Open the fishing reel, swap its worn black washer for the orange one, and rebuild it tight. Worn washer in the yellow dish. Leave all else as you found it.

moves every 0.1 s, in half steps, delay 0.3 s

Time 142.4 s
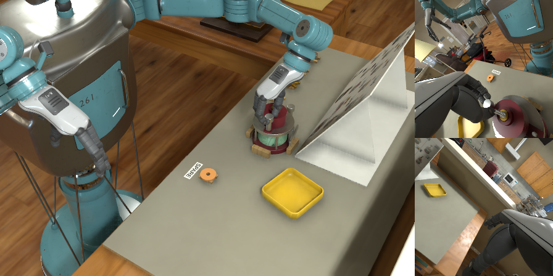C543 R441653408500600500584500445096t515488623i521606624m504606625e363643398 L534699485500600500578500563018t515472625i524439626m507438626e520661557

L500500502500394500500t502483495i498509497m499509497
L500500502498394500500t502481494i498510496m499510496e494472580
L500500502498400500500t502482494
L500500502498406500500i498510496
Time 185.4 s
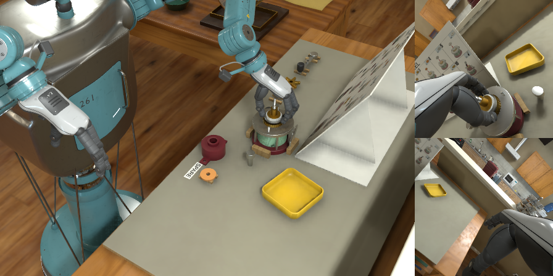C543 R442653408500600500584500445096t515488623i521606624m504606625e363643398 L538706494500600500407500536041t515482625i524426625m507426625e516639574

L500454500
L500454500
L500454500
L501454504
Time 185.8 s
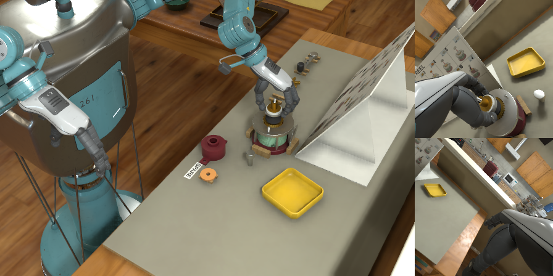C543 R442653408500600500584500445096t515488623i521606624m504606625e363643398 L538699494500600500407500536041t515482624i524426625m507426625e515636576

L505464523500502500500e490486527
L508474545500504502500e489494551
L513486574500506500500e488508577
L516496593500508500500
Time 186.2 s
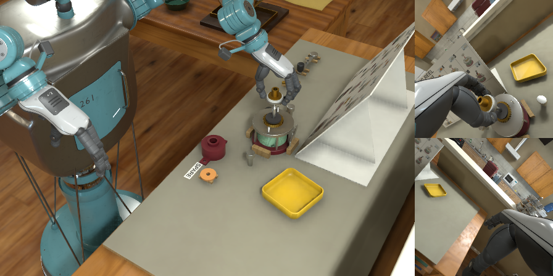C543 R442653408500600500584500445096t515488623i521606624m504606625e363643398 L538689495501600500407500536041t515482624i524426625m507426625e513633578

L519502601500510500500
L519510601502510500500
L518526595502510500500
L515544587502510500500
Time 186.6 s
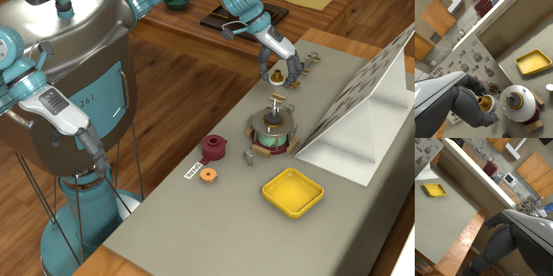C543 R442653408500600500584500445096t515488623i521606624m504606625e363643398 L541687511500600499409500540041t515482624i524427625m507426625e510638598

L513564572500508502500
L511582554500508502500
L506594533502510500500
L502598518502510500500
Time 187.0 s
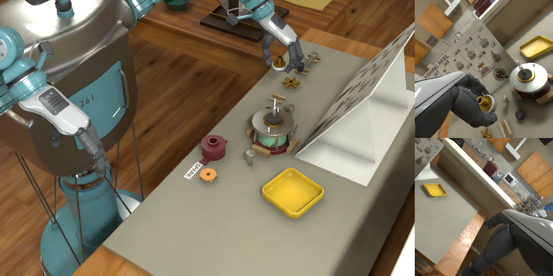C543 R442653408500600500584500445096t515488623i521606624m504606625e363643398 L545694531500600500412500547041t515482624i524427625m507426625e504651615

L501592508500508500500
L502582502500506500500
L500560500
L500538500
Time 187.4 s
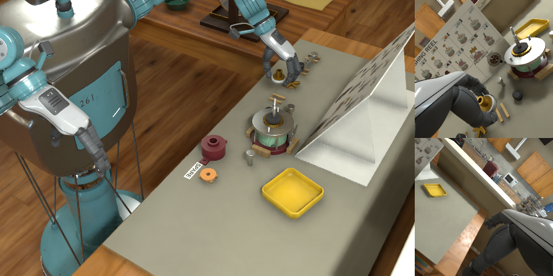C543 R442653408500600500584500445096t515488623i521606624m504606625e363643398 L546713537499600501415499553041t515482624i524427625m507426625e501659619

L500516500
hold
L500500500
hold
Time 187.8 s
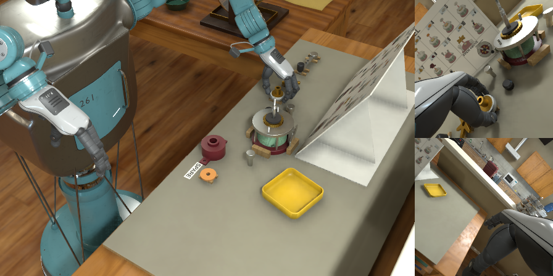C543 R442653408500600500584500445096t515488623i521606624m504606625e363643398 L546725537499600501416499555041t515482624i524427625m507426625e502661618

Lt501495500i500502500m500502500
Lt500498500i500501500m500501500
Lt500501500i500499500m500499500
Lt500501500i500499500m500499500
L500498500t500502500i500498500m500498500
L500486500t500503500i500497500m500497500
L500470500t500506500i500493500m500494500
L500454500t500504500m500494500
L500444500
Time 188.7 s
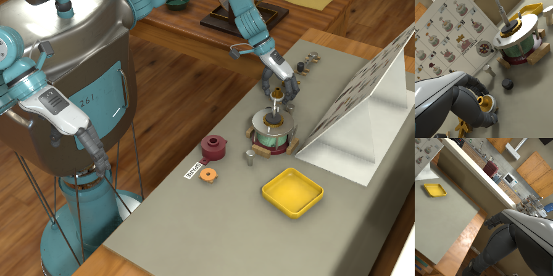C543 R442653408500600500584500445096t515488623i521606624m504606625e363643398 L546724537500600501416499555046t515485625i524424626m507424625e502661619

L500436498i500498500
L498434498
L497422492500498500500
L498410484500494500500
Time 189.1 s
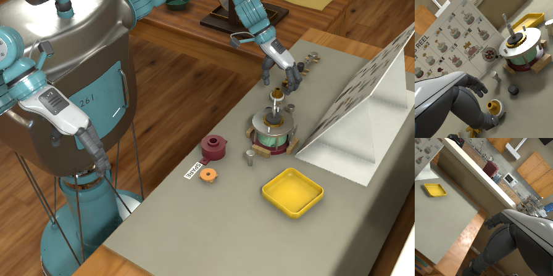C543 R442653408500600500584500445096t515488623i521606624m504606625e363643398 L546713537500600500416500555055t515489625i524418626m507418625e501659620

L496408469500490500500
L492418453500490500500
L487440430500490500500
L485462413500488500500e535442420
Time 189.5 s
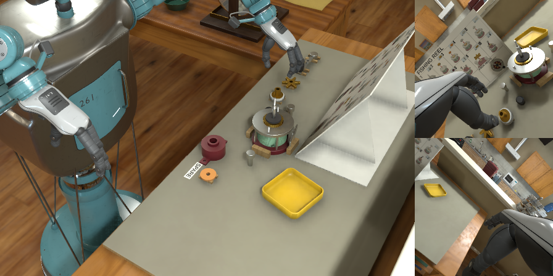C543 R442653408500600500584500445096t515488623i521606624m504606625e363643398 L545695534500600500414500551056t515489625i524418626m507418625e503654616

L482482405500488500500
L482494403500488500500
L483500401500488500500
L482502405500490500500e517470399
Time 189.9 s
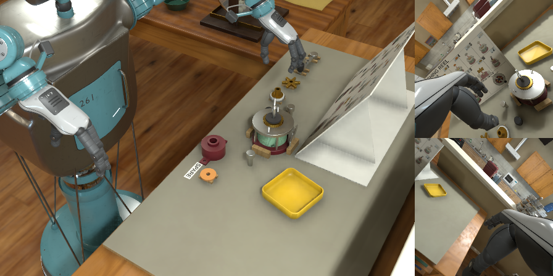C543 R442653408500600500584500445096t515488623i521606624m504606625e363643398 L542685517500600500410500544056t515489625i524418626m507418625e510642600

L484504423498492498500e509478418
L489506446498494498500e505490444
L495506473e502496468
hold
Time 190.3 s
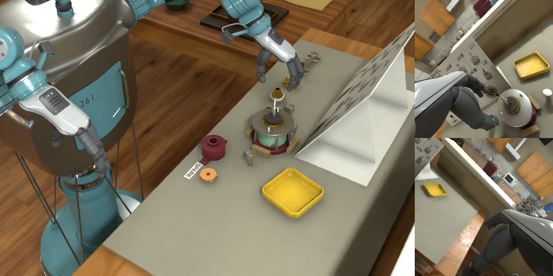C543 R442653408500600500584500445096t515488623i521606624m504606625e363643398 L539686497500600501407500537056t515489625i524418626m507418625e514636580

hold
hold
hold
hold
hold
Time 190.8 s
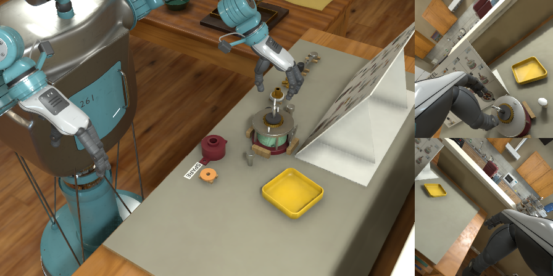C543 R442653408500600500584500445096t515488623i521606624m504606625e363643398 L538686494500600500407500536056t515489625i524418626m507418625e515636577

Lt500501500i499499500m500501500
Lt500506501i498493501m499510497
Lt500514500i495485500m498530480
Lt501519499i494480498m499535461
Lt501517498i494484497m501525456
Lt500511498i496491498
hold
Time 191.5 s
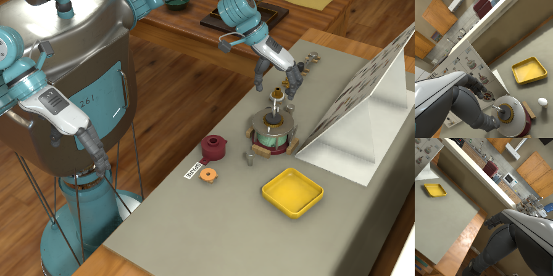C543 R442653408500600500584500445096t515488623i521606624m504606625e363643398 L538686494500600500407500536060t515498625i520407626m505440613e515636577

Lm500501496
Lm500500498
L500502502t500490502i500505502
L501508504t500484502i500511502
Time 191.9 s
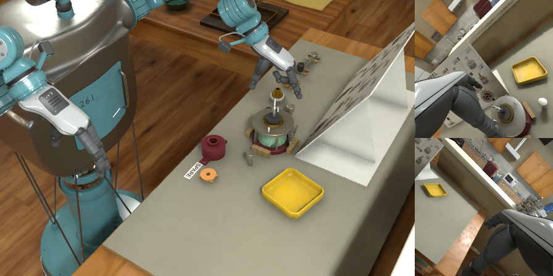C543 R442653408500600500584500445096t515488623i521606624m504606625e363643398 L538686494500600500407500536072t515512623i515394624m506456576e515636577

L503514504t500485499i500511501
L502518502t500490495i500511498
L500520500t500492489i500511491
L500522500t501489484i500513484
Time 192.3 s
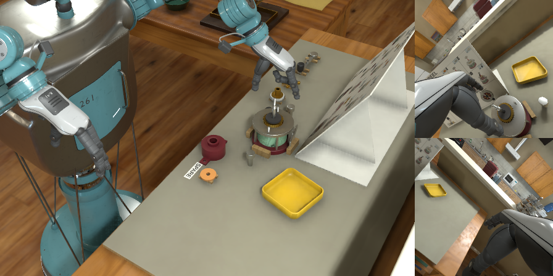C543 R442653408500600500584500445096t515488623i521606624m504606625e363643398 L538688495500600500407500536053t515498625i515405626m506456575e515636577

L500520500t501490487i501511485
L500520500t500493493i501508492
L500520500i500500502m500500499
L500522500t500497499i500500499m500501500
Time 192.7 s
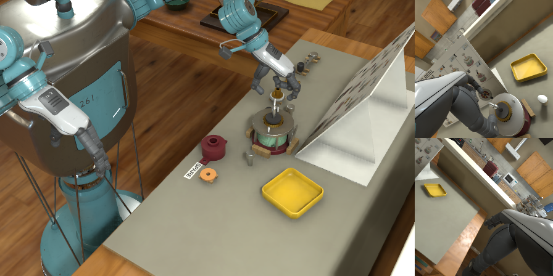C543 R442653408500600500584500445096t515488623i521606624m504606625e363643398 L538692495500600500407500536031t516485610i516421611m506456575e516638577

L500520500i500502498
L500520500i500502497
L500520502i500503499
L500520502i500502499m500499499
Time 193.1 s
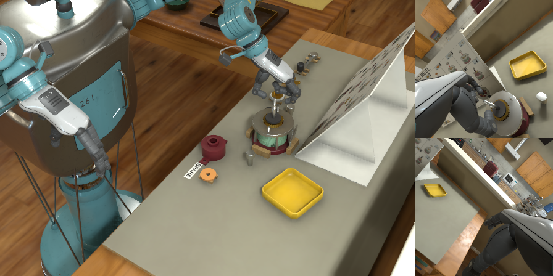C543 R442653408500600500584500445096t515488623i521606624m504606625e363643398 L538697495500600500407500536026t516481607i516424609m506457574e516640577

L500520500t500497499i501504499m500500497e500500498
L500520498t500501500i500501500m500499500e501500496
L500520498t500499499i500503499m500500499
L500520500t500501500i499499500m500500502
